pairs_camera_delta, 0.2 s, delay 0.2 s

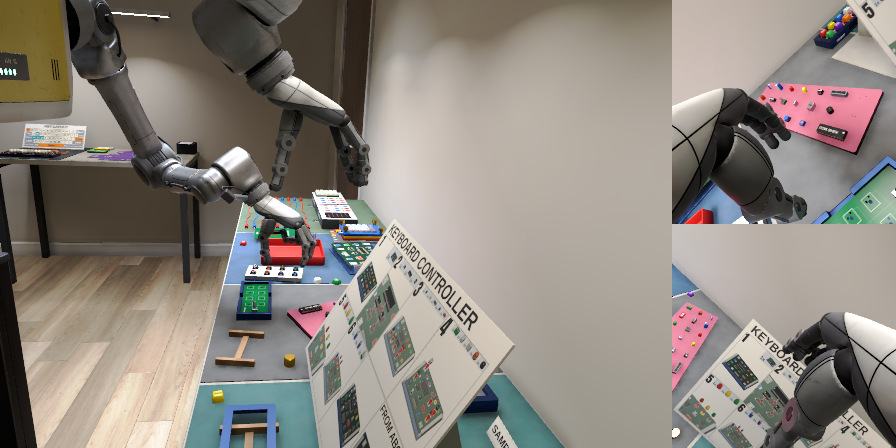R -29 -67 662, 0 95 30, 94 -10 32, 104, tips 9 -10 133, 25 112 135, 7 113 135, -11 113 131. L -116 80 1035, -1 96 28, -100 -2 6, 65, tips 12 -10 134, 26 -92 135, 7 -92 135, -11 -43 72. Base. Camera 480, 6 -96 -28

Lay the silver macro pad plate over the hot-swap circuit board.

R: position x=+1 y=+0 z=+2 rotation rx=-0.1 ry=+0.0 rz=+0.1 | L: position x=+1 y=+1 z=+1 rotation rx=+0.0 ry=+0.0 rz=+0.1 grip=-1 thumb thumb_x=+0 thumb_y=+0 thumb_z=+0 index index_x=+0 index_y=+0 index_z=+0 middle middle_x=+0 middle_y=+0 middle_z=+0 ring ring_x=+0 ring_y=+0 ring_z=-1 | base forward=+32 left=+115 turn_left=-10.8
